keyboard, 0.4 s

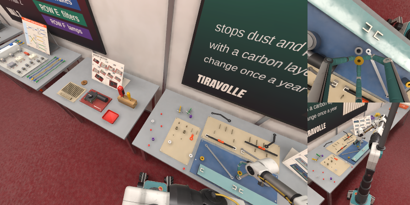R 620 1119 128, 1 100 0, -91 1 41, 26, tips 0 -19 199, 18 10 199, -17 10 199. Base. Camera 1183, -1 83 55, 100 1 0

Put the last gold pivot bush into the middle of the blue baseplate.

> d1 f4 s8 x15
